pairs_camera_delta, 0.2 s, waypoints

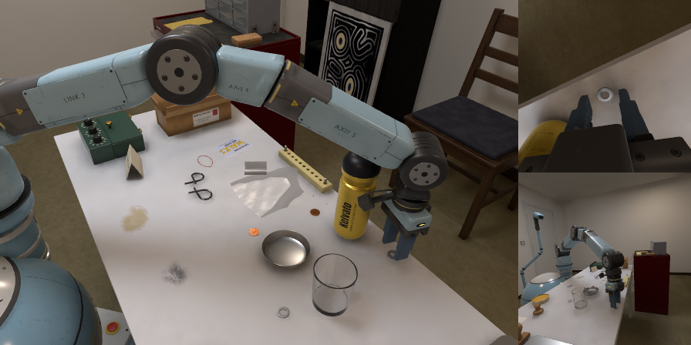R 290 157 865, 0 80 61, 28 58 -76, 38. Camera 1416, 0 -80 -61

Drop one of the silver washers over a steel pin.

position x=+0 y=+7 z=+5
